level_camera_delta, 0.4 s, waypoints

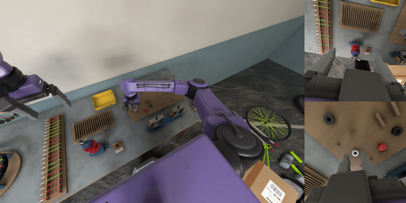R -120 582 361, 0 100 -1, 100 0 -3, 29. L -357 308 186, 0 100 0, 89 0 45, 94. Base. Head -27 55. Camera 620, 0 82 58, 100 0 0

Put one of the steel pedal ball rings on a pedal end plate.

R500523501500499500500 L500500500 B500500500
